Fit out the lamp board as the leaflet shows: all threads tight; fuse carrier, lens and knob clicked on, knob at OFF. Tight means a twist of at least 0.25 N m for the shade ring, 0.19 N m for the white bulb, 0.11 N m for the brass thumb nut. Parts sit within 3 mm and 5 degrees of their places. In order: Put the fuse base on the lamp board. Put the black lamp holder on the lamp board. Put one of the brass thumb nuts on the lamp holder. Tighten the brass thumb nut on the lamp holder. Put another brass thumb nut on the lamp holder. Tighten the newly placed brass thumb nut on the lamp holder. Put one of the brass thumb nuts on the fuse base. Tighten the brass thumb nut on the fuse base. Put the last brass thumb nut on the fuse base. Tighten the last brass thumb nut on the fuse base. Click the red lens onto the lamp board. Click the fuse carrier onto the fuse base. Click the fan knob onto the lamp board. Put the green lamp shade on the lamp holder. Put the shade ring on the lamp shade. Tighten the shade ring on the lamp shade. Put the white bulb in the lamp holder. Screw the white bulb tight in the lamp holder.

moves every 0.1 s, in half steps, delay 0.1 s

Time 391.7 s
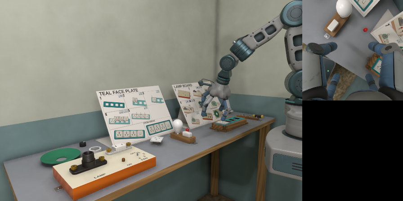C509 R577555511479591536582496557113t500435658i566500658m500568658r434500658e642454461

R412468567506512519500t500512500i488500500m500488500r512500500
R400486583493512507500t500512500i488500500m500488500r512500500e410518545
R400492585481512496500t500512500i488500500m500488500r512500500e396528559
R412512585470516479500t500512500i488500500m500488500r512500500e367540578
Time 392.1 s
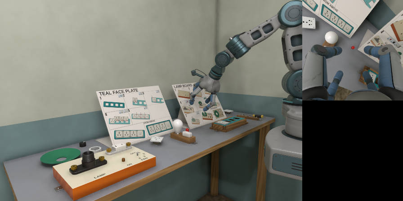C509 R560546523469583546586505550084t500451658i552500658m500554658r448500658e635455464

R420540585462516464500t500513500i487500500m500488500r512500500e341562595
R451578569461514456500t500513500i487500500m500487500r513500500
R487600550465514455500t500512500i487500500m500487500r513500500
R507590527476512466500t500506500i489500500m500487500r512500500
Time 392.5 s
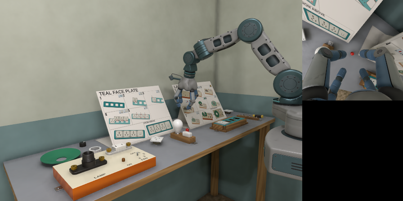C509 R546551538490596528591498541058t500465658i539500658m500541658r461500658e604467483

R509570513488508479500t500504500i494500500m500494500r506500500
R511536505i496500500m500494500r504500500
R506510501500500498500t500505499i495500498m500495498r505500498
R500500500t500501500i498500500m500497500r502500500
